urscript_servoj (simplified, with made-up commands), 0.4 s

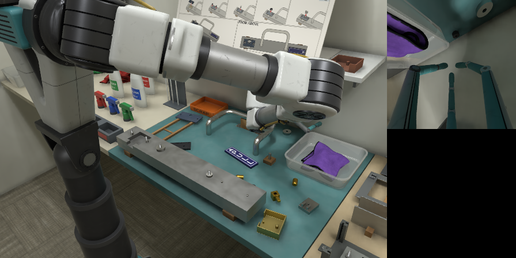R joints 65 46 -110 91 -3 -66 77, 728 -333 108, 79 -36 -50, 61 47 64, 23, tips 0 -18 199, 16 9 200, -15 9 199. Torso joints 452. Base. Camera -242 -655 672, 61 59 -52, 66 -75 -8
servoj([1.1313, 0.8039, -1.9229, 1.5930, -0.0483, -1.1486, 1.3376])
rq_move(221)
set_thumb([0.000, -0.018, 0.199])
set_index([0.016, 0.009, 0.200])
set_middle([-0.015, 0.009, 0.199])
set_torso([0.452])
set_base([0.000, 0.000, 0.0000])

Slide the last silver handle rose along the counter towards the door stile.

servoj([1.1306, 0.8041, -1.9229, 1.5924, -0.0490, -1.1479, 1.3385])
rq_move(184)
set_thumb([0.000, -0.018, 0.200])
set_index([0.040, 0.023, 0.203])
set_middle([-0.025, 0.014, 0.199])
set_base([0.000, 0.000, -0.0001])
